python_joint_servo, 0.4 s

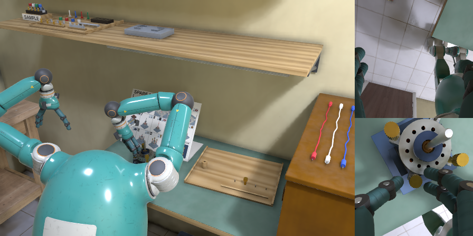R joints 144 39 -83 115 -68 97 52, 363 -19 981, 15 -28 -95, -63 -77 12, 27, tips 0 -23 146, 12 21 147, -12 21 147. L joints 125 109 -53 121 -51 116 -37, 320 341 1095, 0 0 -100, 0 -100 0, 126, tips 0 75 145, 12 -74 147, -12 -74 147. Torso joints 376. Camera -834 -500 1815, 86 20 -46, 22 -98 0
right.servo_j([2.515, 0.687, -1.453, 2.000, -1.179, 1.692, 0.901])
right.gripper.move(0.027)
right.move_thumb(0.000, -0.023, 0.146)
right.move_index(0.012, 0.021, 0.147)
right.move_middle(-0.012, 0.021, 0.147)
left.servo_j([2.175, 1.899, -0.931, 2.117, -0.891, 2.017, -0.647])
left.gripper.move(0.126)
left.move_thumb(0.000, 0.075, 0.145)
left.move_index(0.012, -0.074, 0.147)
left.move_middle(-0.012, -0.074, 0.147)
torso.move(0.376)

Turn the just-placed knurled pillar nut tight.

right.servo_j([2.465, 0.675, -1.394, 2.000, -1.201, 1.743, 0.013])
right.gripper.move(0.028)
right.move_middle(-0.012, 0.022, 0.147)
left.servo_j([2.176, 1.899, -0.931, 2.117, -0.891, 2.018, -0.647])
